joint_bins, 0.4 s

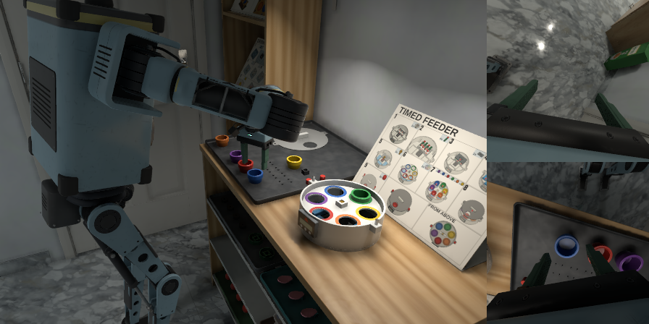R joints 79 54 -90 118 69 -81 53, 371 -244 876, -1 -2 -100, -23 97 -1, 67. L joints 29 18 -119 36 -91 45 -122, -17 320 458, -62 17 -76, -26 87 41, 110. Torso joints 495. Base. Camera -340 -1046 1454, 56 68 -47, 77 -64 -1

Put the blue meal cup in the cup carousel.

127 127 127 127 127 128 126 156 128 128 128 128 128 128 128 255 128 128 128 128
